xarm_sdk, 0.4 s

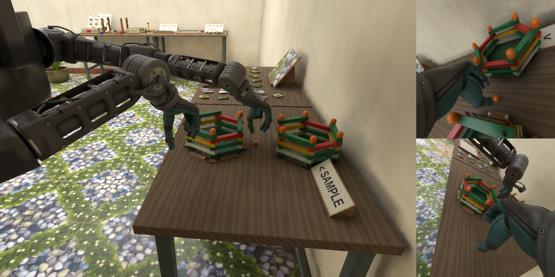R 564 -64 953, 0 0 -100, 51 86 0, 61, tips 15 9 125, 23 84 125, 7 84 125, -10 40 66. L 785 186 869, 0 0 -100, -87 -50 0, 30, tips 15 -24 124, 23 -69 125, 6 -69 125, -10 -40 66. Base. Camera 703 -652 1280, -10 87 -48, 99 11 -1
right.set_servo_cartesian([563.6, -63.8, 953.2, -180.0, 0.2, 149.5])
right.set_gripper_position(536)
right.move_thumb(14.8, 8.8, 124.5)
right.move_index(23.5, 84.4, 124.9)
right.move_middle(6.6, 84.2, 125.2)
right.move_ring(-9.8, 40.3, 65.6)
left.set_servo_cartesian([785.2, 185.9, 868.8, 179.8, -0.1, -59.9])
left.set_gripper_position(265)
left.move_thumb(14.7, -24.2, 124.5)
left.move_index(23.5, -69.2, 125.4)
left.move_middle(6.0, -69.1, 125.3)
left.move_ring(-9.8, -40.2, 66.0)
base.move(0.0, 0.0, 0.0)

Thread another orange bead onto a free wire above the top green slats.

right.set_servo_cartesian([563.7, -63.9, 953.1, -180.0, 0.2, 149.5])
right.move_thumb(14.7, 8.9, 124.5)
right.move_index(23.6, 84.7, 124.8)
right.move_middle(6.6, 84.7, 124.7)
right.move_ring(-9.8, 40.3, 65.7)
left.set_servo_cartesian([785.4, 185.0, 849.8, 180.0, -0.2, -59.9])
left.set_gripper_position(266)
left.move_index(23.4, -69.3, 125.4)
left.move_middle(6.0, -69.0, 125.3)
left.move_ring(-10.0, -40.1, 65.6)
